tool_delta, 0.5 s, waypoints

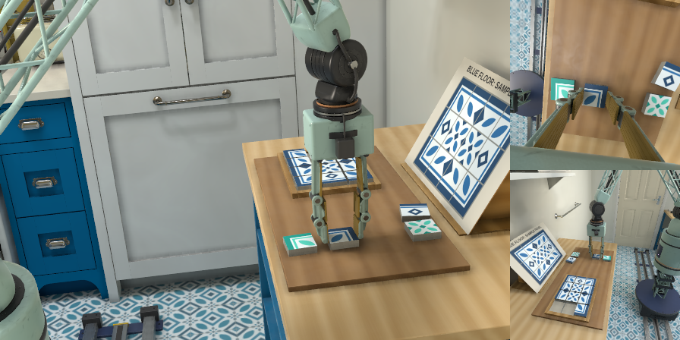R 124 618 1181, 0 100 0, 99 0 13, 57. Camera 667, -3 38 93, 100 8 0

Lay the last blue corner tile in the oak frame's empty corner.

R546511450500500501496
